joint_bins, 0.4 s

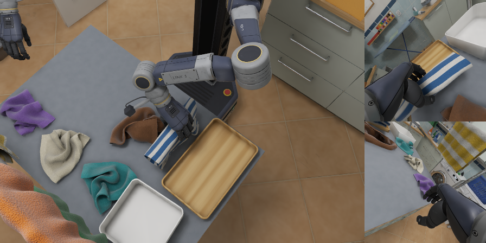R joints 55 60 -40 64 74 -85 -52, 578 -382 112, 10 10 -99, 74 66 14, 50, tips 15 15 125, 21 79 125, 4 79 126, -12 80 122, -27 82 109. L joints 31 104 -110 91 80 -101 142, 493 250 110, 0 3 -100, -8 -100 -3, 52, tips 16 -11 124, 21 -78 125, 4 -77 126, -13 -74 122, -28 -73 110. Torso joints 542. Base. Camera 766 494 1099, -30 -23 -93, -61 79 0

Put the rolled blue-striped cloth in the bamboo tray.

128 128 128 128 128 128 128 131 128 128 128 128 128 128 128 128 128 128 128 128 128 128 128 133 118 120 128 118 138 131 98 128 128 128 128 128 128 128 128 128 128 128 128 128 128 128 128 128 128 128
